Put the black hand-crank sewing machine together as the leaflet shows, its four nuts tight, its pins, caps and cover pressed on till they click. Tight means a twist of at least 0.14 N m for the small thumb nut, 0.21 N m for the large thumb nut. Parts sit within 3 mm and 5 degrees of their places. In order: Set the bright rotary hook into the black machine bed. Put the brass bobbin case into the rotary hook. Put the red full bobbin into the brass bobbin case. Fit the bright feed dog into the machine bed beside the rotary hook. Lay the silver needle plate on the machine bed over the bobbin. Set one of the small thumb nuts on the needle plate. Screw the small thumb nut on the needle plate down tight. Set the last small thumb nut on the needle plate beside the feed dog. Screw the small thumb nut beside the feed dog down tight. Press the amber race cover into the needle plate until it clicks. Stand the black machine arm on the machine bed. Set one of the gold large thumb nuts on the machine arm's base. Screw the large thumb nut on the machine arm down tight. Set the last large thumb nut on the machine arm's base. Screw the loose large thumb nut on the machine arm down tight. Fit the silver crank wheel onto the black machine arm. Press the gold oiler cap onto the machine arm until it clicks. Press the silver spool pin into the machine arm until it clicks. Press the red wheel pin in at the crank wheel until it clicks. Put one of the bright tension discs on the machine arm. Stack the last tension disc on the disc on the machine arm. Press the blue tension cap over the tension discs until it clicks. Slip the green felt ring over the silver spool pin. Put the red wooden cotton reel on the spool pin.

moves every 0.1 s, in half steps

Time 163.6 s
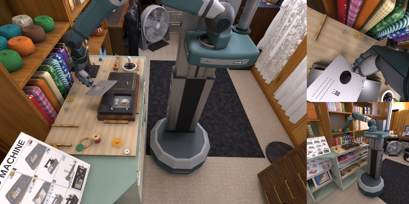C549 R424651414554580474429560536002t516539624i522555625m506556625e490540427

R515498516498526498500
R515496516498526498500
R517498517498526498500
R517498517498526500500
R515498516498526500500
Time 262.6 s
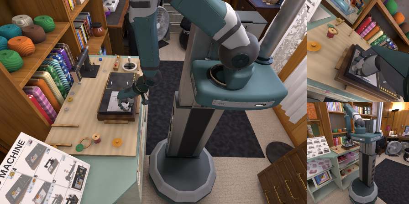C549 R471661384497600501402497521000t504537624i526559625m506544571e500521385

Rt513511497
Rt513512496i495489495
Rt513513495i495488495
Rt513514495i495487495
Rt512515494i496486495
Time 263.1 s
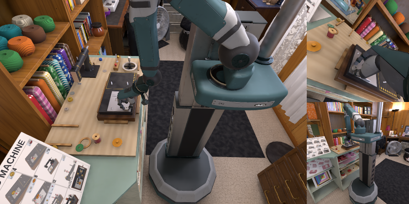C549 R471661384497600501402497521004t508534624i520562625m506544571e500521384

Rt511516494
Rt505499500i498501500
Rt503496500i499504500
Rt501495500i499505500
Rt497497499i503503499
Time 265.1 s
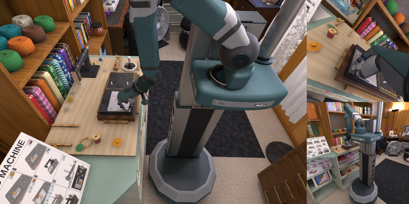C549 R471661384497600501402497521005t510533624i518563625m506544571e500521384

Rt506499500i497501500
Rt504497500i498503500
Rt503495500i498505500
Rt500496500i501503500
Rt493498500i506501500
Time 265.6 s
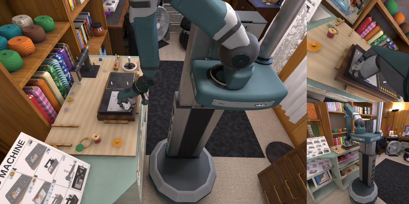C549 R471661384497600501402497521012t516529624i515567625m506544571e500521384

Rt487503500i511497500
Rt485507500i513494500
Rt490508499i509493499
Rt500510499i502491498
Rt509513498i495487497
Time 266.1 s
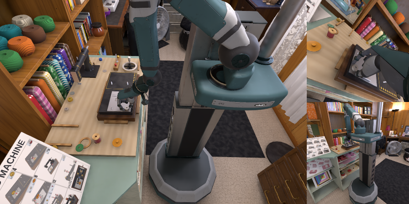C549 R471661384497600501402497521001t501536624i529560625m506544571e500521384

Rt512515498i493485496
Rt512509499i494490497
Rt512509498
Rt513510497i495490495
Rt513511496i495490495
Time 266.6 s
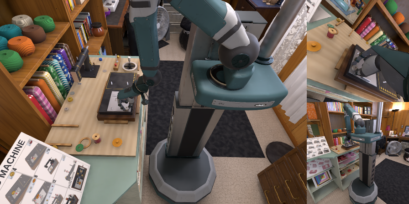C549 R471661384497600501402497521000t505536624i525559625m506544571e500521384

Ri495489495
Rt513513495i495488495
Ri495487495
Rt512515494
hold
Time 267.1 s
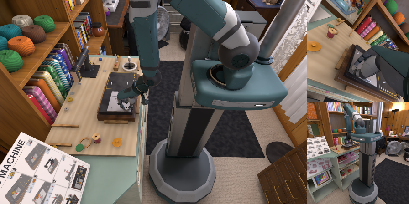C549 R470661384497600501402497521005t511533624i517562625m506544571e500521384

Rt505498500i498502500
Rt503496500i499505500
Rt501495500i499505500
Rt496497500i504503500
Rt489500500i509499500
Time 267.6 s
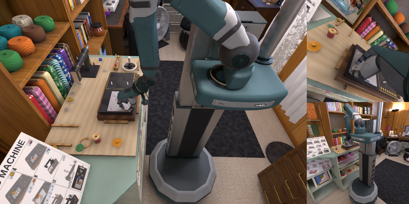C549 R471661384497600501402497521012t515529624i516567625m506544571e500521384

Rt485505500i513495500
Rt487507500i511493500
Rt496509499i505492499
Rt505513499i497488498
Rt512515497i493485495
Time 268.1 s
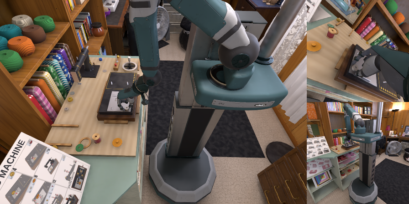C549 R471661384497600501402497521000t502537624i528558625m506544571e500521384

Rt513509499i494489497
Ri495490496
Rt512509498i495490496
Rt512510497i495490495
Rt513511496i495489495
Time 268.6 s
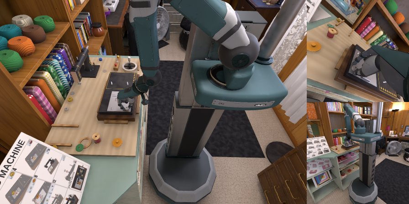C549 R471661384497600501402497521001t506536624i524559625m506544571e500521384

Rt513513495i495488495
Ri495487495
Rt513514495
hold
Rt508499500i497502500
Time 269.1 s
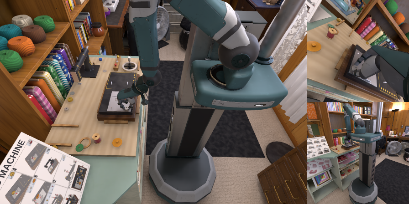C549 R470661384497600501402497521005t510533624i517562625m506544571e500521384

Rt506496500i498504500
Rt505495500i498506500
Rt500496500i501504500
Rt492499500i507501500
Rt486504500i512496500
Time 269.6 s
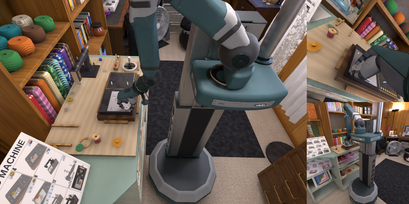C549 R471661384497600501402497521013t514528624i517568625m506544571e500521384

Rt486507500i513493500
Rt492508499i508492499
Rt502511499i500490498
Rt510514498i494486496
Rt512514497i493486495
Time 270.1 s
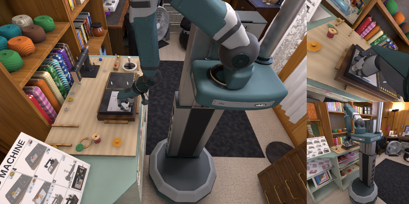C549 R471661384497600501402497521000t503538624i527557624m506544571e500521385

Rt513509499i495491497
Rt512508498
Rt513509498i495491496
Rt513510496i495490495
Rt513512496i494489495
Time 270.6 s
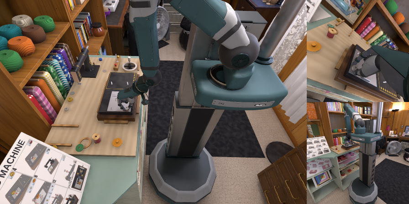C549 R471661384497600501402497521000t505536624i524559625m506544571e500521384

Rt513513495i495488495
Rt513514495i496487495
hold
Ri499486495
Rt507497500i497504500
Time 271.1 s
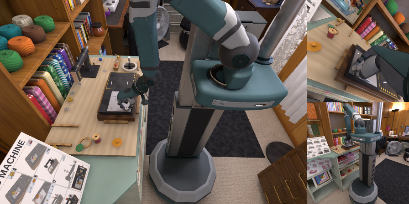C549 R470661384497600501402497521004t509533624i518562625m506544571e500521384

Rt507495500i497506500
Rt506495500
R505502524498500500500t497498500i504503500
Rt489502500i511498500
Rt486506500i514495500
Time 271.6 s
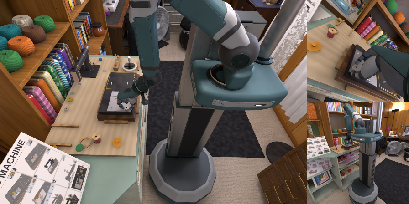C549 R471661384497600501402497521012t511529624i520567625m506544571e500521384

Rt489508500i510493500
Rt498509500i503491499
Rt507513498i496487497
Rt512515497i493485495
Rt513510499i494490497
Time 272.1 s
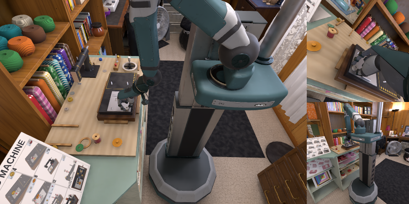C549 R471661384497600501402497521000t503538624i527557625m506544571e500521385

Rt513509498
R503502522i495490496
Rt513511496i495490495
Ri495489495
Rt512513495i494489495
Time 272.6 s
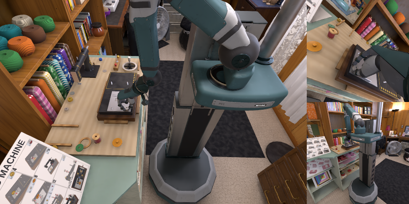C549 R471661383497600501402497521001t507535624i524559625m506544571e500521384

Rt512514494
Rt512515494i495488495
hold
Rt507499500i497503500
Rt506496500i498505500
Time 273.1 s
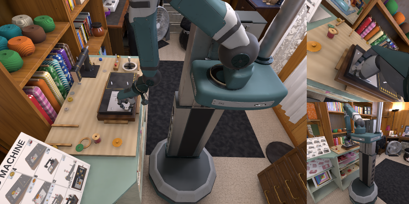C549 R470661384497600501402497521006t510532624i516562625m506544571e499521384

Rt506495500i499506500
Rt499497500i502503500
Rt491500500i508500500
Rt486505500i513496500
Rt487507500i513493500
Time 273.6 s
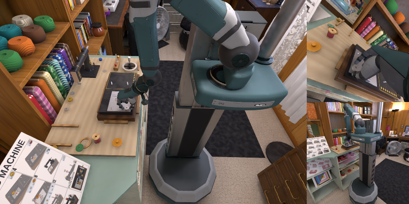C549 R471661384497600501402497521011t508529624i522567625m506544571e500521384

Rt494509500i507492500
Rt503512499i498489498
Rt511515498i493486496
Rt514511498
hold
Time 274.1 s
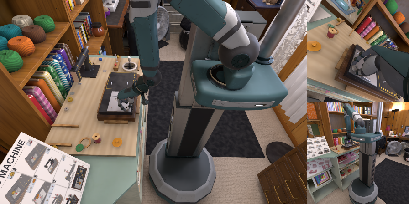C549 R471661384497600501402497521000t503538624i527557625m506544571e500521384

Rt513509498i495491496
Rt513510497
Rt513511496i494490495
Rt512513495i494489495
Rt512513495
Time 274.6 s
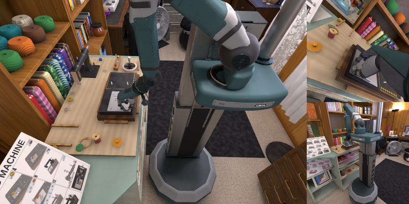C549 R471661383497600501402497521002t508535624i523559625m506544571e500521384

Ri495488495
Rt512515495
Rt508515495i498488496
Rt506510497i500492498
Rt505500499i499501500
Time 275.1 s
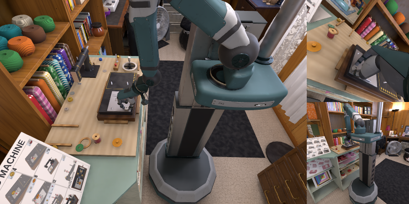C549 R470661383497600501402497521006t511533624i516562625m506544571e500521384

Rt506495500i499506500
hold
Rt502497500
hold
hold
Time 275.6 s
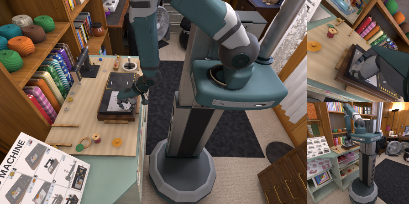C549 R471661384497600501402497521013t516528624i515568625m506544571e500521384

hold
Rt500499500i500499500m500500502
hold
Rt500497500i500501500m500500502
Rm500500502
R505504522
hold
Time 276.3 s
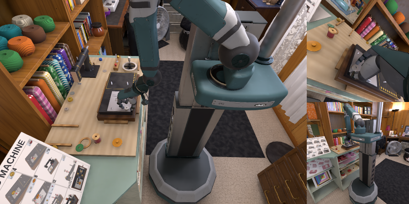C549 R471661384497600501402497521017t515525624i515569625m506544573e499521384

hold
R503504522m500500501
hold
R505502522t500500501
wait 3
Ri499500501
hold
Rt500503500
Rt500506500i500493500
Rt500506500
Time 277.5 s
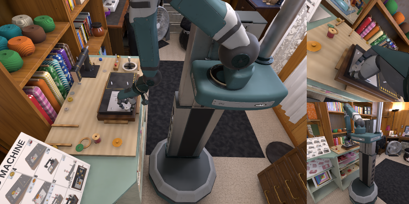C549 R471661384497600501402497521015t515526625i515569626m506544574e499521384

Rt500506499i501492499
Rt500506499i501491499
Rt500504499i501493498
Rt501509498i502488497m500500497
Rt501514495i503483494
Rt501515495m500500497
Rt501516495i503483494m500500497
Rm500500497
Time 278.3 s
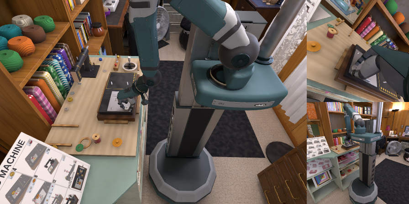C549 R470661384497600501402497521008t515530624i516562626m506544571e499521385

R505506522m500500497
Rm500500497
R507504522
Rm500500497
R505504522
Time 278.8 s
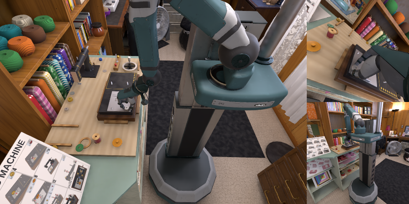C549 R470661384497600501402497521008t515530625i517562626m506544567e499521385

Rm500500497
hold
R505506522
Rm500501498
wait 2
R505500522
hold
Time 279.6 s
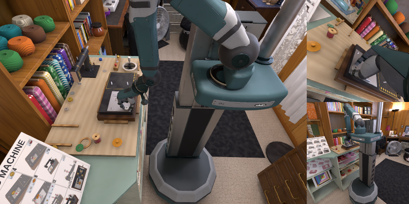C549 R470661384497600501402497521008t515530625i517562626m506545562e500521385

R507500522
Rt501514496i501486496
Rt501515495i501484495
Rt501516495
Rt502514496i502486496m500500501
Rt500501499i501499499m500500502
Rt500495500i501505500m500500503
R505500522t496495500i504504500
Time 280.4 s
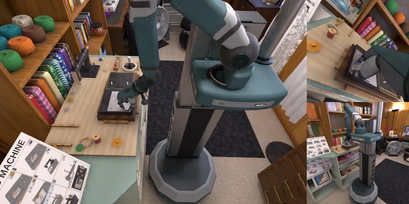C549 R470661384497600501402497521010t515530624i516565626m506545564e500521384

Rt491498500i509500500m500500502
Rt487504500i513495500m500500502
Rt488507500i512493500
Rt494509500i505492499m500500502
Rt504511500i498489498
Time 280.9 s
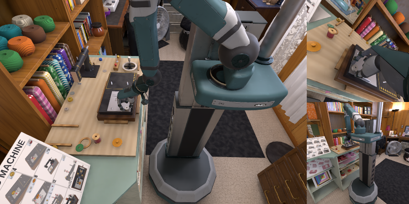C549 R470660384497600501402497521003t501534624i530559626m506545567e500521384

Rt511514499i493485496
Rt514509499i493488496
Rm500500501
Rt512509498i494491496
Rt512510497i494491495
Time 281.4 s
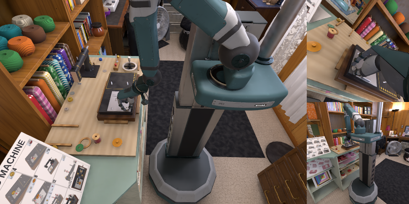C549 R471660384497600501402497521001t507535625i526556625m506545569e500521384

Rt511511496i494490495
Rt511512495i494490495
Rt511513495i495489495
R503502528498500500500i495489495
Rt509514495
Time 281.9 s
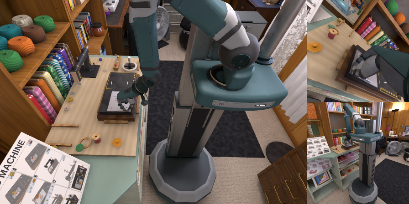C549 R470661383497600501402497521004t512533624i520559625m506545569e500521384

Rt504498500i495503501
R507500530t504496500i496506501
Rt503494500i497508500
Rt498495500i500505500
R505502524t493498500i507501500
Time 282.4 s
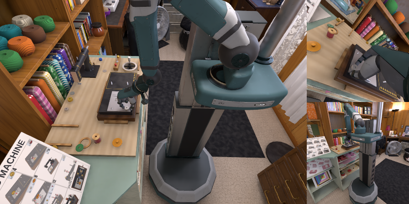C549 R471660384498600500402497521014t516527624i516567626m506545569e500521384

Rt487502500i513497500
Rt485507500i514493500
Rt490508500i509492499
Rt500511500i501490499
Rt508514499i494487497
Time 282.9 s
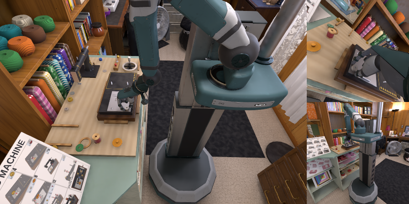C549 R471660384498600500402497521003t501534625i530558626m506545569e500521385

Rt512515498i492485496
Rt512508499i494490497
Rt513508498i495490496
Ri494490495
Rt513509497
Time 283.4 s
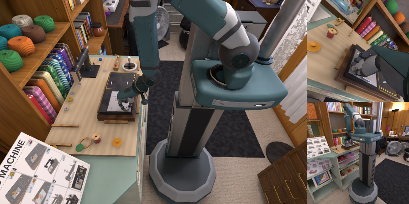C549 R470660384497600501402497521000t504536624i525557626m506545569e500521384

Rt514510497i494490495
Rt515511496i494489495
Rt516512496
Ri496488495
hold
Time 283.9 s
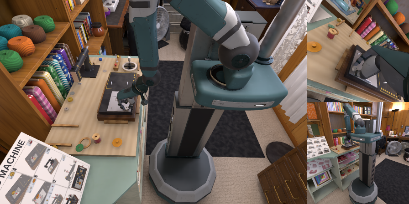C549 R470661383497600501402497521004t505533624i519560626m506545569e500521384

Rt512496501i496504500
Rt511493501i496507500
Rt510493501i497506500
Rt498496500i504503500
Rt490501500i511499500
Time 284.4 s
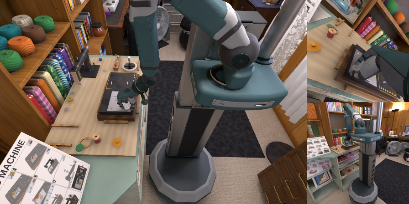C549 R471660384498600501402497521014t515526625i516566626m506545569e500521384

Rt485505500i514495500
Rt487508500i512493500
Rt495509500i504491499
Rt506513499i497488498
Rt512515498i492485496
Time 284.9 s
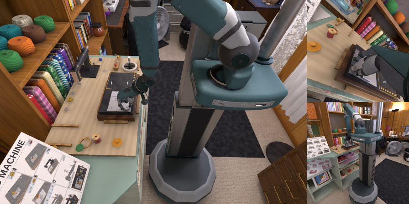C549 R470660384498600501402497521000t503537625i529556625m506545569e500521384

Rt513509499
Rt512508499i494490496
Rt512508498i494490495
Rt512509497i494489495
Rt513510496i494489495
Rt514511496i494489495
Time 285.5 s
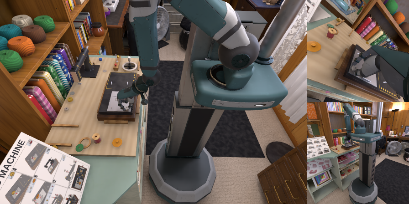C549 R470661384498600501402497521001t505535624i525558626m506545569e500521384

Rt514512496
Rt514513496i495487495
hold
Rt511513496i498487495
Rt511506499i499494498
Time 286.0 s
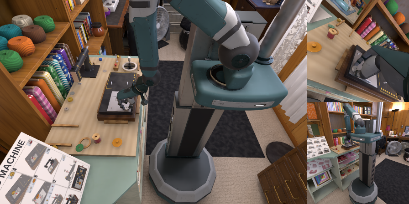C549 R470661383497600501402497521005t506533624i517561626m506545569e500521384

Rt511496501i498503500
Rt511493501i498506500
hold
Rt501496500i500503500
hold
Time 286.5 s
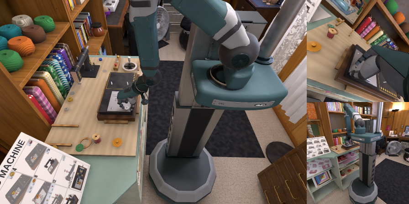C549 R471660384498600500402497521015t516526625i515566626m506545569e500521384

Ri501501500
Ri499500500
Rt499500500m500499504
Ri499501500m500499503
Rt499499500i500502500
Rm500500502
hold
R505504522t500499500
